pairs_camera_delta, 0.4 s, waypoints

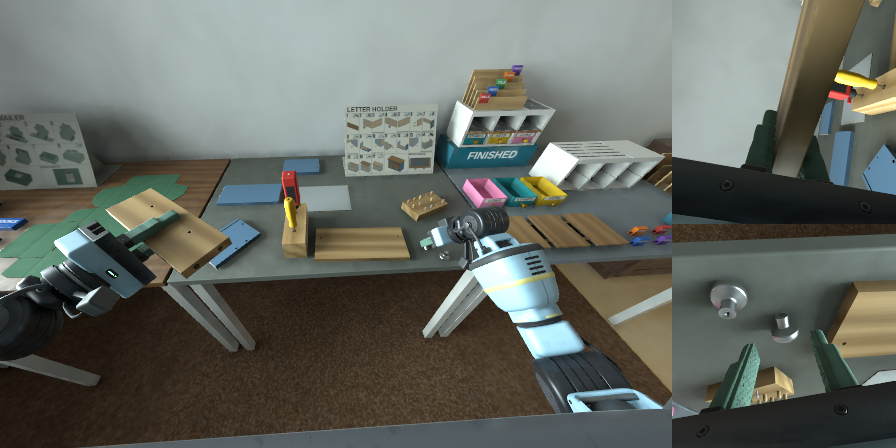R 302 54 700, -14 28 95, -96 19 -19, 50. L -283 -2 391, 52 -60 60, 1 71 70, 16. Base. Head -3 45. Camera 1345, 0 -71 -70

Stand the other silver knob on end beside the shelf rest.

R: position x=-7 y=+12 z=+40 rotation rx=-0.6 ry=+1.2 rz=+1.3 | L: position x=+0 y=+0 z=+0 grip=-16 | base forward=+0 left=+0 turn_left=+0.0
